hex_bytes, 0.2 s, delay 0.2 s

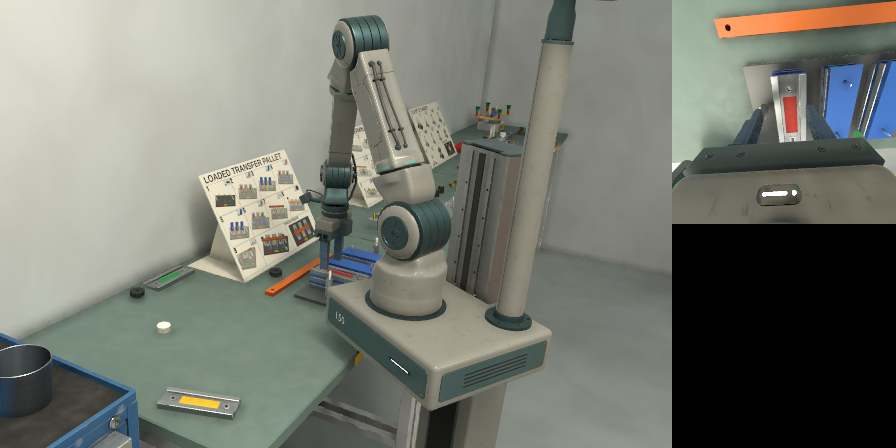R 27 595 1428, 0 100 1, 46 0 89, 62. Base. Camera 691, 2 33 94, 100 -7 0

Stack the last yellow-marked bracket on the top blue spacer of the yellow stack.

8855B58228067FB7A7627800800800
